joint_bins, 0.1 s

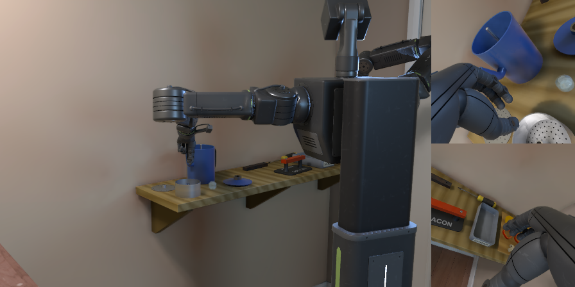R joints -12 125 17 120 93 -48 49, 482 -299 292, 0 0 -100, 100 0 0, 81, tips 13 -10 103, 18 89 104, 3 90 105, -11 90 102, -24 88 86. L joints 109 83 -122 115 72 -43 23, 483 352 120, 1 1 -100, -96 27 0, 18, tips 13 -24 104, 20 -55 105, 5 -55 105, -8 -34 55, -18 -33 50. Torso joints 744. Base. Camera -1156 837 490, 93 -33 -18, -34 -94 0

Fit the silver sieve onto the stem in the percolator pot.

128 128 128 128 128 128 128 255 128 128 128 128 128 128 128 128 128 128 128 128 128 128 128 124 132 126 128 127 134 125 60 128 128 128 128 128 128 128 128 128 128 128 128 128 128 128 128 128 128 128
